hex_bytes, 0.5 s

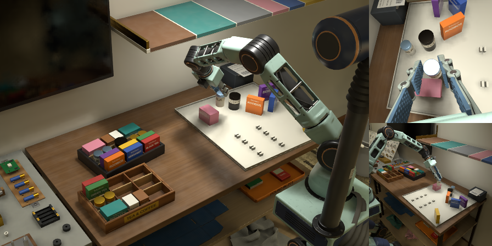R 169 1011 1719, 39 76 51, 79 1 -62, 33. Base. Camera 1163, 1 56 83, 100 -3 0

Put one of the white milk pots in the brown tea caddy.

56ABE25048767E9764C88800800800
